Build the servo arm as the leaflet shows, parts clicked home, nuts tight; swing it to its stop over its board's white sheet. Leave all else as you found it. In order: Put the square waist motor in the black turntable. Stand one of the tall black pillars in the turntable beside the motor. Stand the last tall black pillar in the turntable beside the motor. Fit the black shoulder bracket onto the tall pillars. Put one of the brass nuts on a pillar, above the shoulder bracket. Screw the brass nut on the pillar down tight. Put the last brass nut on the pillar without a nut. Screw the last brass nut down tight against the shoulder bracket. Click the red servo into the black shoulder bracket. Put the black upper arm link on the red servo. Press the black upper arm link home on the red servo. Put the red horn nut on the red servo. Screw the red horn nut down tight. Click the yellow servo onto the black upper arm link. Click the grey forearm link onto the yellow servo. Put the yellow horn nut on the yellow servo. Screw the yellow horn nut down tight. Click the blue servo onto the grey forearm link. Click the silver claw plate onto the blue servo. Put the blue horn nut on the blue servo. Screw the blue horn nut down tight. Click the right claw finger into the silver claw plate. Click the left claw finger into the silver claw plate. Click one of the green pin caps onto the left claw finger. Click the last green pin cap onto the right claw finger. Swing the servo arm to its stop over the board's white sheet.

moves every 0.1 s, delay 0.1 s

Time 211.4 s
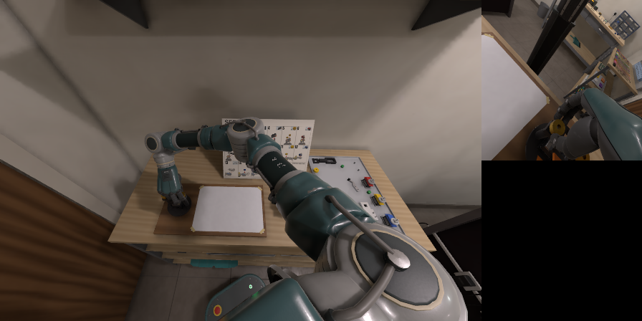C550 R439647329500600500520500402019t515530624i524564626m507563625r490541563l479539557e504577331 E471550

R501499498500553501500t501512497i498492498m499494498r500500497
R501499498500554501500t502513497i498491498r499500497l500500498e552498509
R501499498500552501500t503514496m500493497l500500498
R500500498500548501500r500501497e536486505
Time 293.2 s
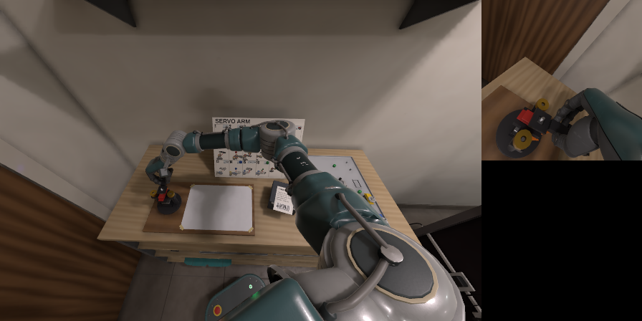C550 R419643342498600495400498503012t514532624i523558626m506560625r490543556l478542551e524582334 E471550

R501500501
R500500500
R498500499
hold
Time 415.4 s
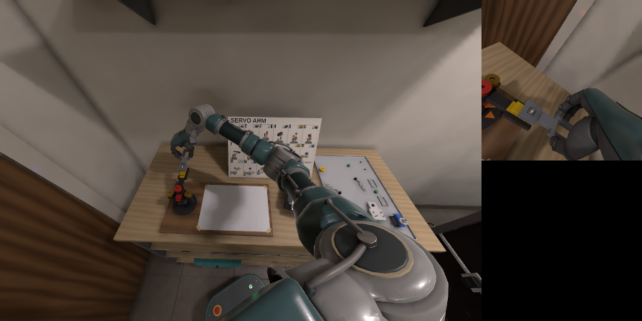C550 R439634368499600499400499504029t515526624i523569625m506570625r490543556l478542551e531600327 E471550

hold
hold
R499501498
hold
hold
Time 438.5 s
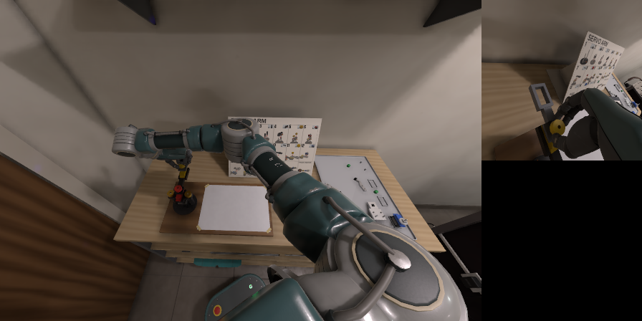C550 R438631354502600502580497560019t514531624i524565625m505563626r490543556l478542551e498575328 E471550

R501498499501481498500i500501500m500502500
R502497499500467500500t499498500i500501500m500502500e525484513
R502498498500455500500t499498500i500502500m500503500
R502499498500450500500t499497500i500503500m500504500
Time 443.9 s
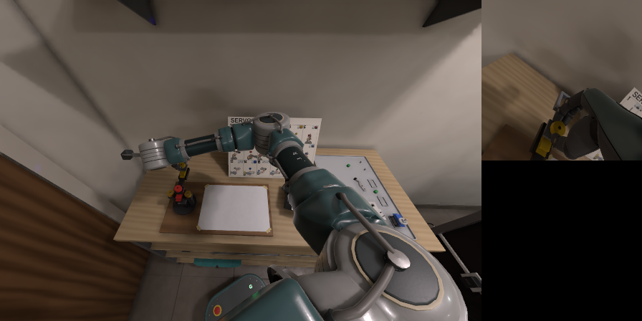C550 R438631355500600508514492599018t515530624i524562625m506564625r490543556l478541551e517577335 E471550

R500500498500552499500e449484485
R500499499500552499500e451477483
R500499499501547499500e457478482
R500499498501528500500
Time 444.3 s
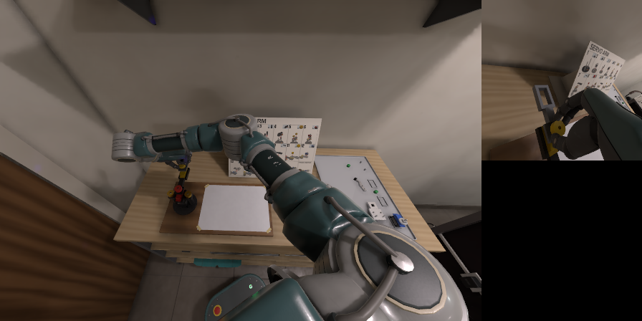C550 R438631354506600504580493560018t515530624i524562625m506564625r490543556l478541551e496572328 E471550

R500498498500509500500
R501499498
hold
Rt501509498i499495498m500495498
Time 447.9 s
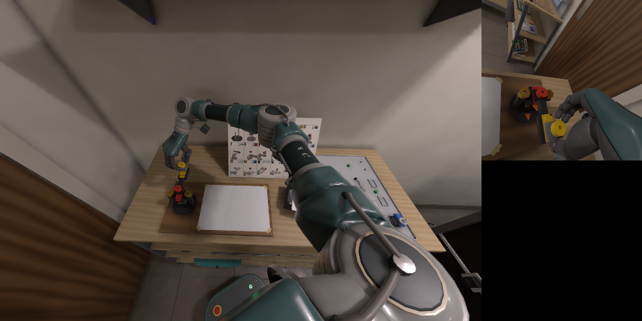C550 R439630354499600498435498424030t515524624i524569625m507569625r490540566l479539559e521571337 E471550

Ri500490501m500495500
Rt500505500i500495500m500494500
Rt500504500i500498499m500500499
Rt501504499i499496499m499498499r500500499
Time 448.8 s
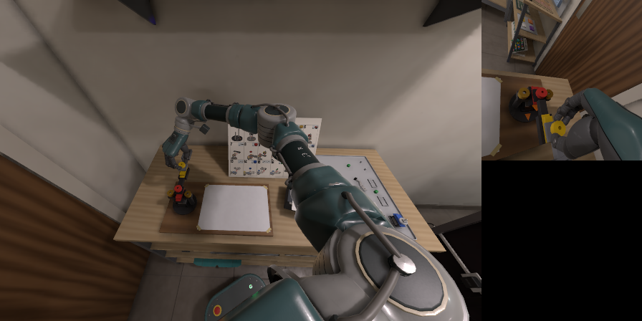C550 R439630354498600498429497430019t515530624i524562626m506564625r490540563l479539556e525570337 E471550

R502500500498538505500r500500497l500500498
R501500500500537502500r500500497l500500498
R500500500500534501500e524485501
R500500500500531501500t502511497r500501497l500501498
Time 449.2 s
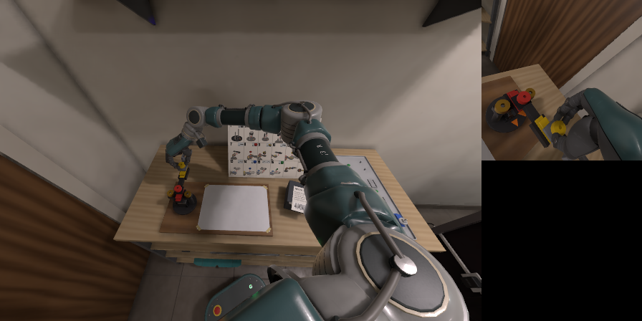C550 R438630355494600498405493471018t514531624i524563626m506565625r490540560l479540554e537569338 E471550

R500500500501529500500
R501500500501528500500
R501501499500526501500r499501499l500501499
R501501499500524501500e502494500
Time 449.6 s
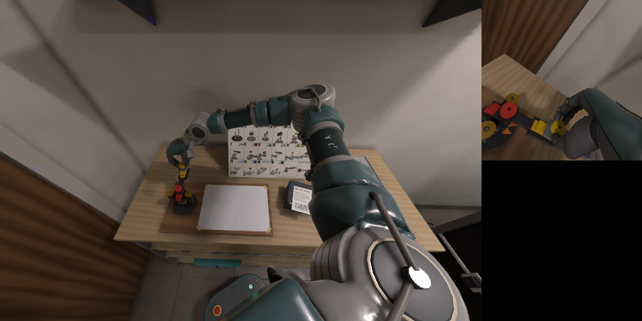C550 R438630355493600502401493513018t515531624i524563626m506565625r491541557l479541552e542559339 E471550

R501501499500526500500
R501501499500529499500r500501499l500501499
R500500499501533500500
R500500500501537500500
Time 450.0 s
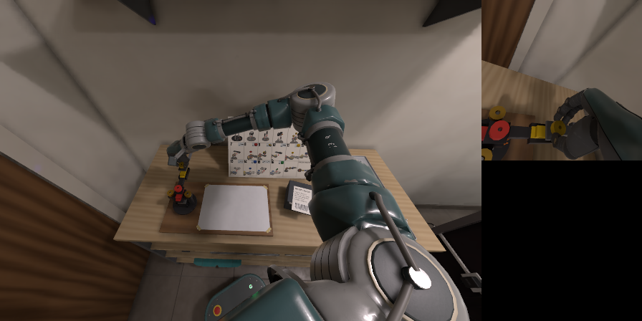C550 R438630355494600504415493551018t515531624i524563626m506565625r490542557l478542551e542558338 E471550

R500500500501541500500e476511501
R499500500501545500500
R499500499501548499500
R499500499501549499500e451509495
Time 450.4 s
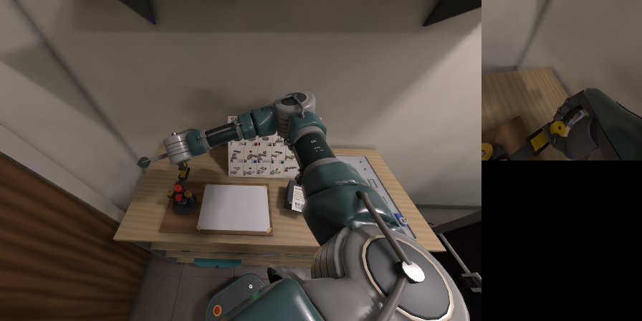C550 R438630355496600507462492592019t515530624i524562626m506564625r490542556l478542551e532564339 E471550

R499500499501550499500e449504492
R500500499501551500500t500509498i499494498m500496498r500501499
R500500499501550500500e451513485
R500500499500550499500t501510498m500495498e453506483
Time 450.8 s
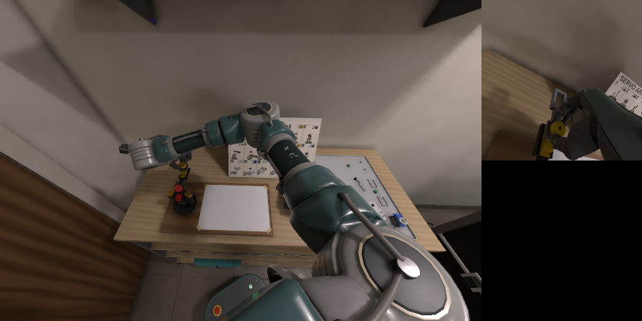C550 R438631355503600508544492589019t514529624i524561625m506564625r490543556l478542551e507570333 E471550

R500500498500550499500t501509498e452495481
R500500499500550499500e455492479
R500500498500537499500t502511497i499493498m500494498
R500499497501516500500t502513497m500493498e485500492
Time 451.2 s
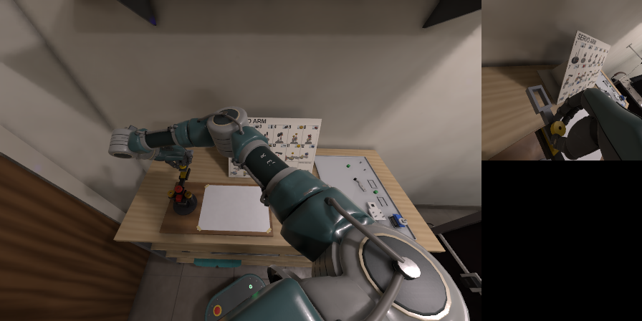C550 R438631354507600503589492545019t514530624i524562625m506565625r490543556l478542551e493568327 E471550

Ri498492498
R501500498500499500500
R500500498m500493497
Rt501513496
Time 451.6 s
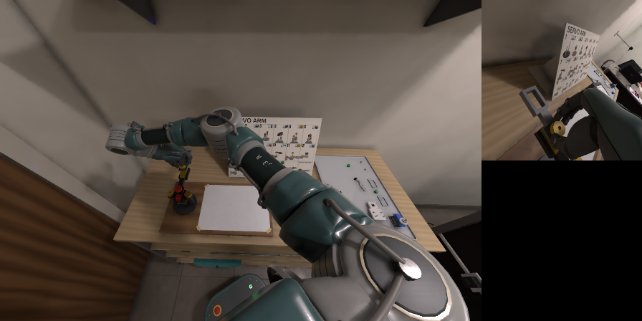C550 R438630354508600503592492538019t515530624i524562626m506564625r490543556l478542551e489567325 E471550

hold
R501500498t501506499i499496499m500497499
R501499498500498500500t500499500i500500499m499500500
R502498498500492500500t500499500i500501500m500501500
R501498498500484500500t500499500i500502500m500502500
R501498498500471500500t499499500i500502500m500503500
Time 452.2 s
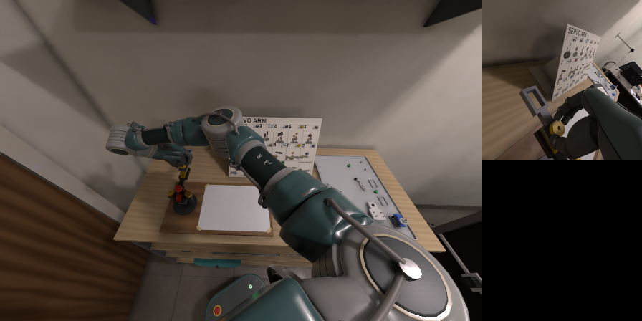C550 R439630354508600503590492542022t516528624i524563626m506565626r490543556l478542551e491567326 E471550

R501498499500457500500t499497500i500503500m500504500e530483516
R501498499500449500500t499496500i499506500r500499502l500500502
R502499498500446500500i499505500r500498506l501498505
R502500498500446500500t500499500i500502500r500498504l501497505
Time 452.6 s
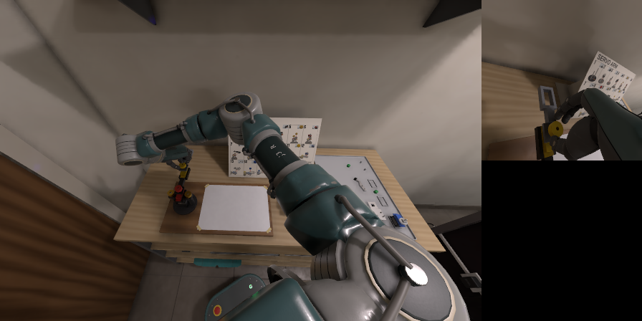C550 R439630355504600507553491585028t515525624i524567626m507569626r490543556l478542551e502561333 E471550

R501499499499447500500r500498507l500499504e547482511
R500499499499447500500l500500502
R500499498500447500500r500500504l500500502e549490505
R501499499500448501500r500500502
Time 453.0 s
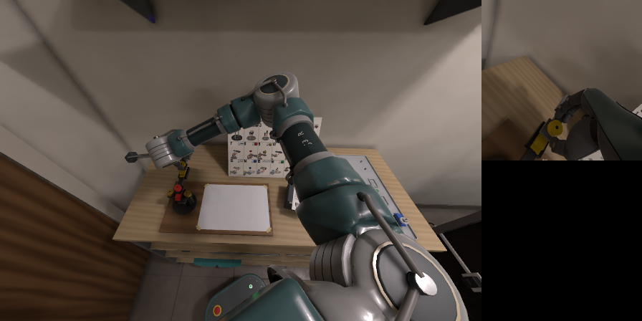C550 R439628355498600508465492593031t515524624i524569626m507569626r490540564l478540557e528552338 E471550

R501500499499449501500r500500502l500500502e537489500
R501499500499455501500
R500499500499465501500i499499499l500500501
R500499500499472501500
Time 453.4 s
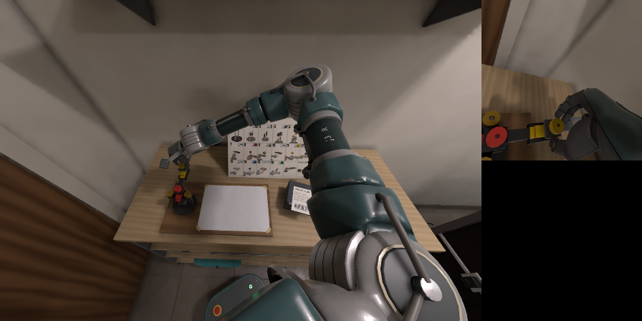C550 R439630354495600505416493554031t515524624i524570626m507570626r490540566l478540559e537549338 E471550

R499498501500477501500l501499501e495486498
R499497501501481501500e501507501
R499499500501482500500
R499500499500479500500e516545503
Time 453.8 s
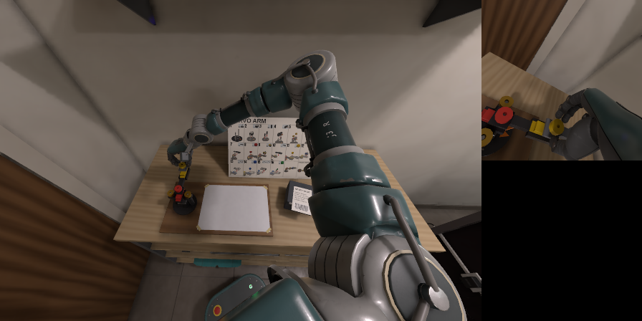C550 R439630355493600502402493520031t515524624i523569625m507570626r490540566l479539560e537544337 E471550

R499501499500475500500
R501502500500469500500
R499500499500461500500
R498501498501454498500
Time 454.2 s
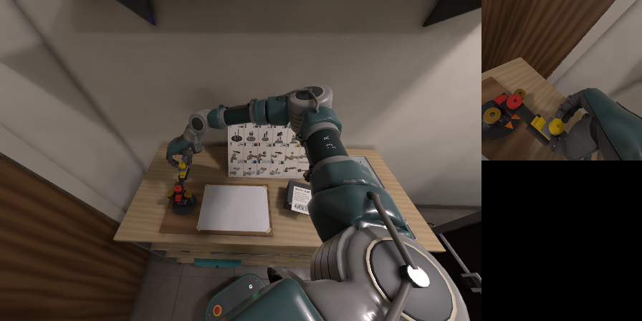C550 R439630355493600499402493483031t515524624i523569625m507570626r490540566l479539560e540562338 E471550

R497500497503450496500
R498499497503461496500
R499499498502481497500
hold
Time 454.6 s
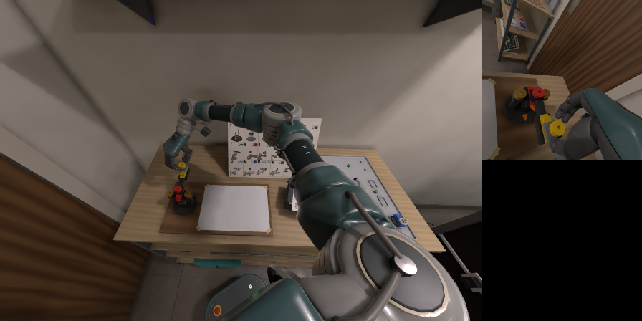C550 R439630354498600498432497426030t515524624i523569625m507570626r490540566l479539560e523570337 E471550

hold
R500499499
hold
hold
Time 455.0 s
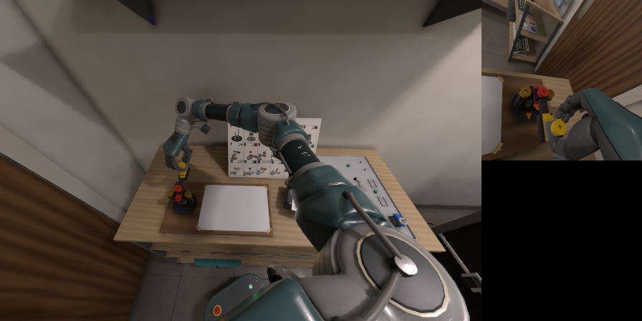C550 R439630355499600499436498423030t515524624i523569625m507570626r490540566l479539560e521569337 E471550

R498500499
hold
hold
Rt500501500i500501500m500499500
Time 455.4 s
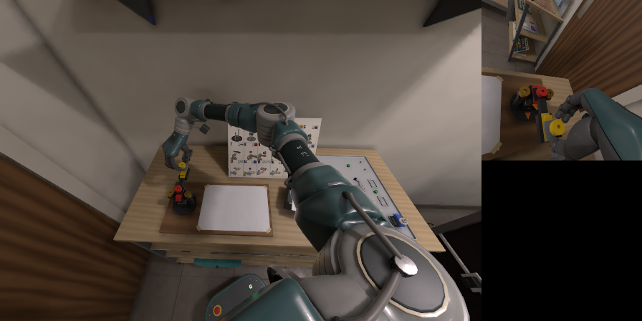C550 R438630355499600499436499423030t515524624i523569625m507570626r490540566l479539560e521569337 E471550

Rt500506500i500495500m500494500
Rt500505500i500490500
Rt500505500m500494500
Rt500504500i500502500m500499500
Rt501504499i500498499m500498499
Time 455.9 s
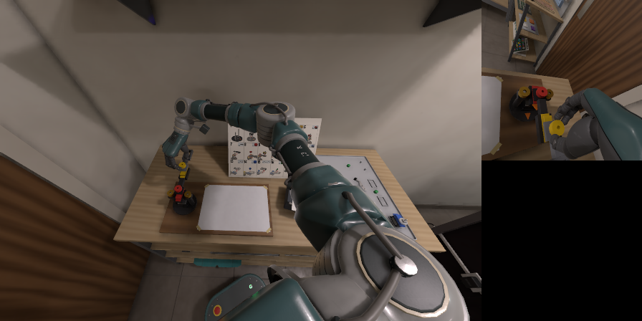C550 R438630355499600499436499423022t515528625i524564626m507565626r490540566l479539560e521569337 E471550

Rt501509497i499495498m499496498r500501498l500500498
Rt501509497i499492498m499494497r500500497
Rl501500497
R500499498499511502500m500494498r500500497e513499502
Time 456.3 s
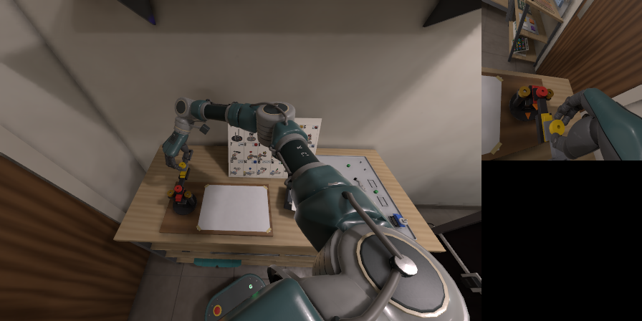C550 R438630355499600499436499423019t515530624i524565625m506564625r490540564l479539558e521569337 E471550

R501500498497529505500r500500497l501500497
R502500498497538505500t501510497m500496499r500500497
R501500498498537503500t502510498r500500497l500500498e535491501
R500500498499533501500t503511497i499492498m500495498r500500497l500500498
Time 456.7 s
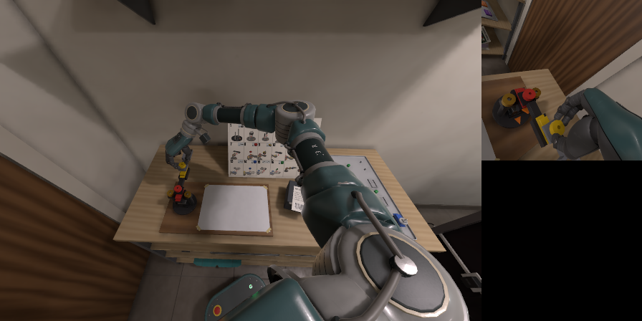C550 R438630355493600497410493456019t513531624i524565625m506564625r491540561l479539555e533569338 E471550

R500500498500531500500t503512497m500494498l500500498
R500500498501529500500i498491498m500493498r500501497l500501498
R500500498501526500500t503510498i498492498m500494498
R500500498500524500500t503508498i498493498m500496498l500501499
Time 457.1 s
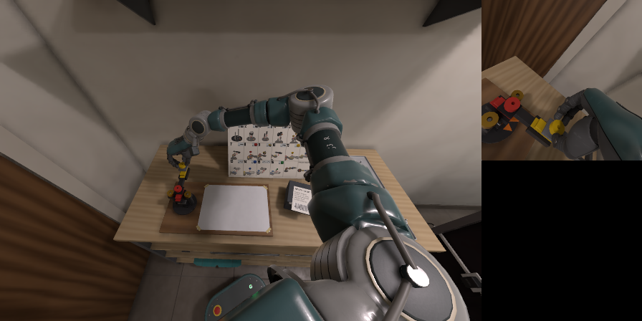C550 R438630355493600502400493505019t514531624i524565626m506563625r491540557l479540552e541557338 E471550

R500501497499523500500r499501499l500501499e496484500
R500501497499522500500e502503500
R500501497500525500500t502509498r499501499l500501499e505519501
R500500497500530500500t503511497i499492497m500495498r500502499
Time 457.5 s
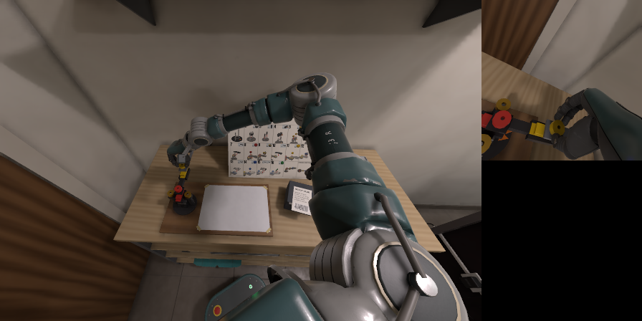C550 R438631355493600503408492539019t514530624i524565626m506564625r490541557l478541551e541556338 E471550

R499500497500533500500t503512497i499491497m500494498
R498500498501536500500m500493498e484513501
R498500498501540500500
R498500498500544500500e464508500
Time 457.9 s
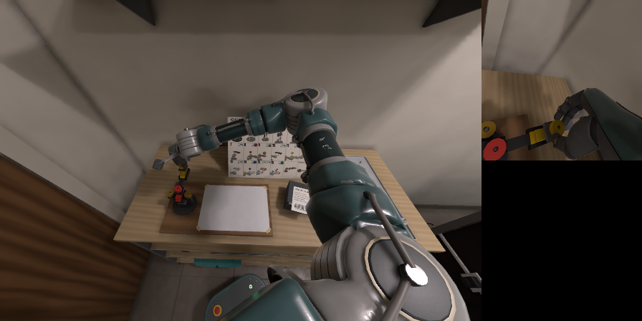C550 R438631355495600507435491575019t514531624i524564625m506563625r490543556l478542551e538561338 E471550

R498500498500549500500t504513497
R498500498501552499500
R498500498500553499500e447507491
R498500499500553499500
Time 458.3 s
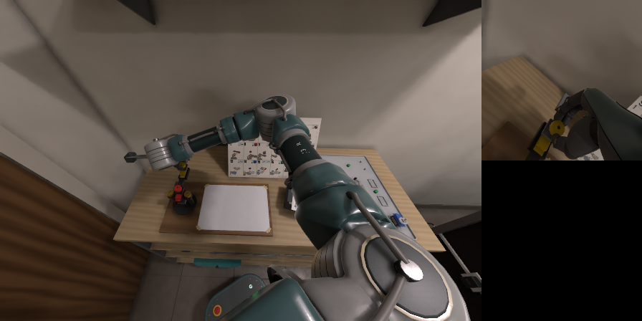C550 R438630355499600508502492600018t514530624i524564625m506563625r490543556l478542551e521565337 E471550

R498499499500553499500e451513484
R499500499500554499500e452506481
R499500499500554499500e453497479
R499500499500549499500e458496478
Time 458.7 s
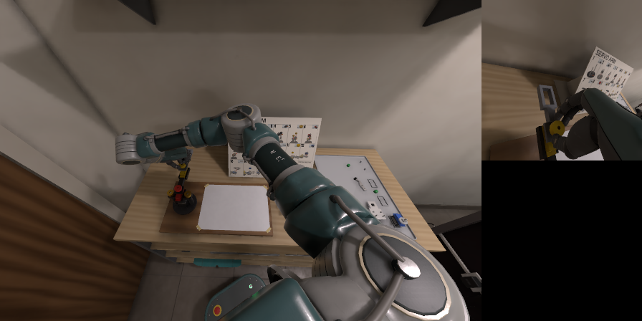C550 R438630355505600506573492568019t513530624i524563625m506563625r490543556l478542551e500568331 E471550

R499499499499529499500
R500499498499510500500t506514496i498492498
hold
hold
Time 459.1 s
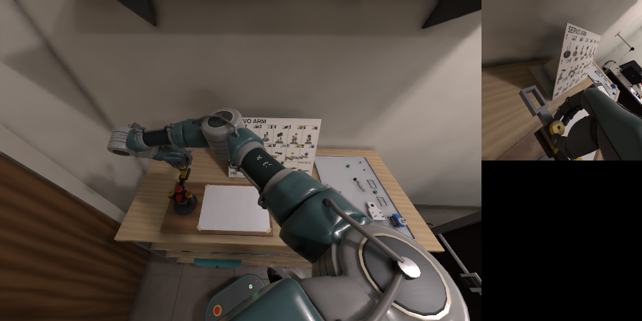C550 R438631354507600504592492539019t514530624i524564625m506563625r490543556l478542551e490568326 E471550

Rt504509497i499493498m500496498
R499498499499497499500t501503499i500498499m500499499
R499498499499490499500t499499500i500501500m500501500
R500497498500481500500t500499500m500501500
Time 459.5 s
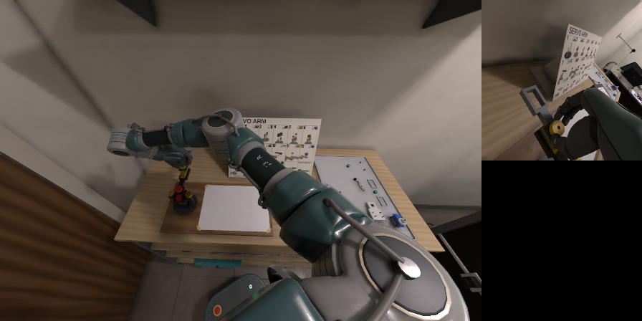C550 R438631354507600504590492542020t514530624i524565626m506564625r490543556l478542551e490568326 E471550

R501497498500466500500t500498500i500502500m500502500e522485514
R501498498499454500500t500498500i500503500m500502500
R502498497499449499500t500496500i500504500m500504500
R502499497499448499500t500496500m500503500e542483516
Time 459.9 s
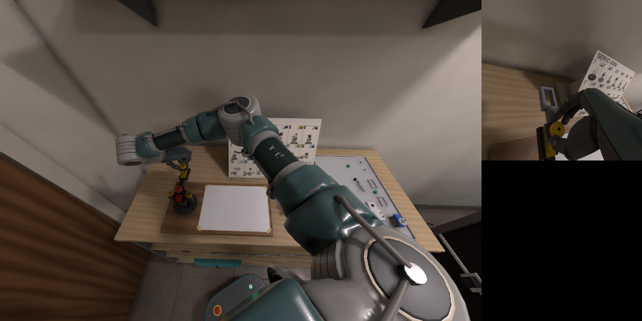C550 R438630355504600507555492583025t514527624i524567626m506567626r490543556l478542551e500562331 E471550

R502500498499448500500
R501500498500448500500t501499500r500500503l500500503e549487511
R501500498500448500500r500499504l500499503
R501500498499448500500r500498507l501498506e547489504
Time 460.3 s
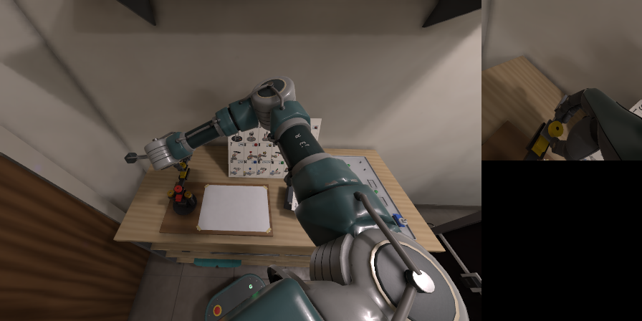C550 R438630355499600509479491597031t514524624i524569626m506569626r490543557l478541552e518555337 E471550

R501500499499449500500r500499504l500499504
R501498500499451500500r500501504l500500503
R501498500499459501500r500500502l500500502e518484498
R500499500499467501500r500500502
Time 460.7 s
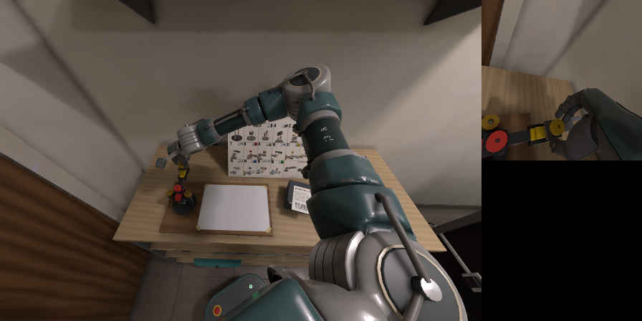C550 R438629354495600505418493557031t514524624i524569626m506569626r490542563l478540557e535550338 E471550

R499499500500473501500
R499498501500479501500r500499501l500500501e496490499
R499498502500483501500e505511502
R499500500500482501500r500499501e512532504
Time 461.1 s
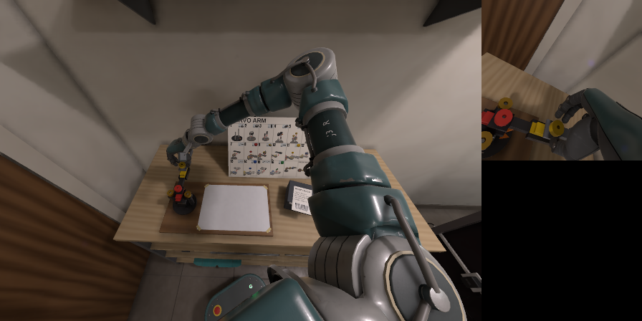C550 R438630355493600502403493523031t514524624i524570626m506569626r490541565l478540559e536543337 E471550

R500501499500478500500l501499501e516547503
R500500499501475500500r500500501
R499500498501469500500
R498500498500461500500
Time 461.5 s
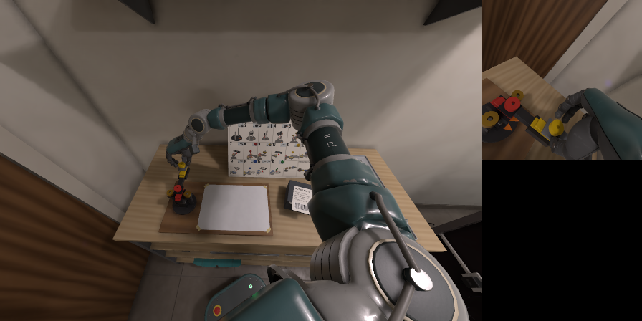C550 R438629355493600500401493489031t514524624i524570626m506569626r490540566l479539560e540557338 E471550

R498501498501455498500
R498501498503451496500
R498499497503461496500
R499499497502482497500
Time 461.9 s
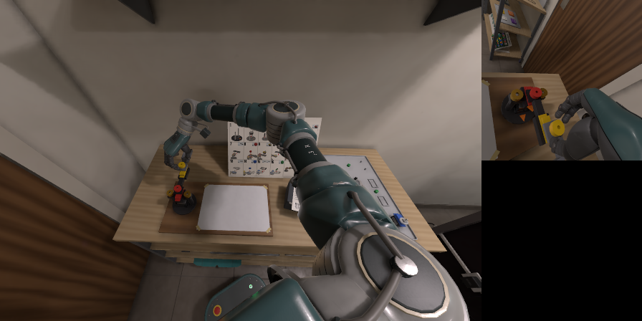C550 R438630354497600498429496430031t514524624i524570626m506569626r490540566l479539560e527569337 E471550

R501499499
hold
R500499499500500500500
hold
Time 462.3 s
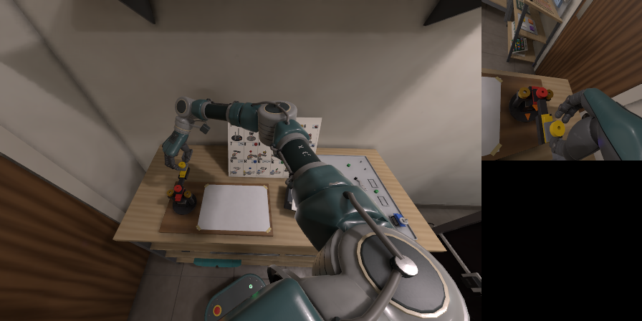C550 R438629354498600498435498424031t514524624i524570626m506569626r490540566l479539560e521569337 E471550

Rt501503501i500496500m500496500
Rt501508501i500494500m500494500
Rt500510500i500494500
Rt500506500i500494500m500494500
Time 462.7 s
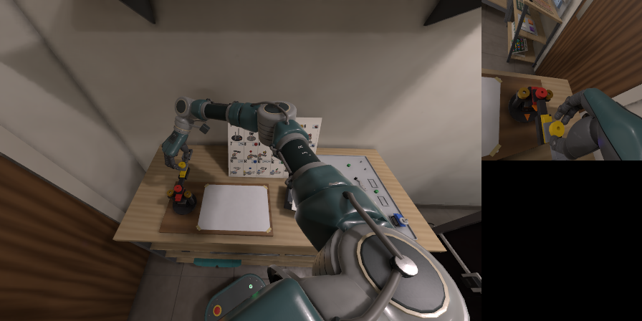C550 R438629354498600498435498424023t515527625i524565626m506565626r490540566l479539560e521569337 E471550

Rt500504499i499498500m500498499
Rt501509497i499496498m500495497r500500498l500500498
Rt501515495i499494497m500493496r500500497l500500497
Rt501517495l501500497
R499500499500503500500r500500497l501500497
R500500499499517502500t501515496r500500497e518500502
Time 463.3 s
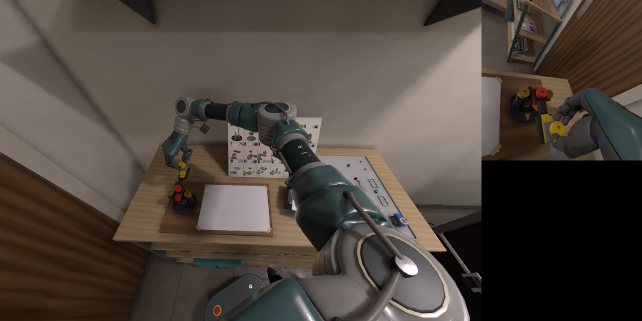C550 R438629354498600498435498424019t515530625i524563625m507564625r490540563l479539557e522569337 E471550

R500500499497531504500l500500498
R501501499498535504500r500500497l500500498e537496502
R500501499499533502500
R499500499500530501500i498494499m499491497r499500497l500501498
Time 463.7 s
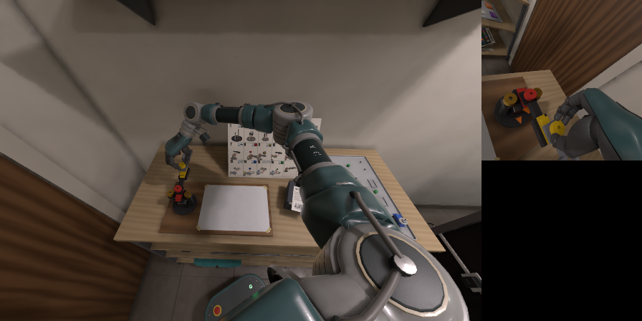C550 R438630355494600497412493453019t515530624i524563625m507564625r491540561l479539555e533569338 E471550

R499500499500527501500
R500500499500526501500e509478501
R500501499500525500500i499493498r500501498l500501499
R500501499500524500500
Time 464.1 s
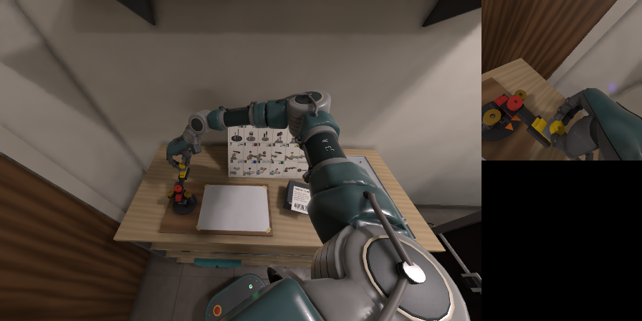C550 R438630355492600500400492494019t515530624i524563626m506564625r490540558l479540553e540561338 E471550

R500501499500522500500e495479500
R500501498500522500500m500492497r500502499l500501499e498494500
R500501498500524500500
R500501498500527500500
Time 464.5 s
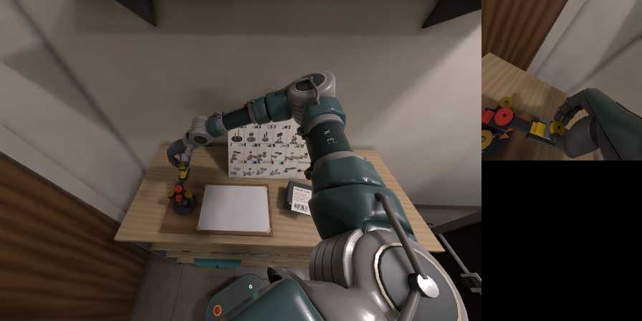C550 R438631355493600503404492527019t515530624i524563625m506564625r490541556l478541552e540553338 E471550

R499501499500529500500
R499501499501531500500
R499500499501534500500e483510501
R499500499500538499500
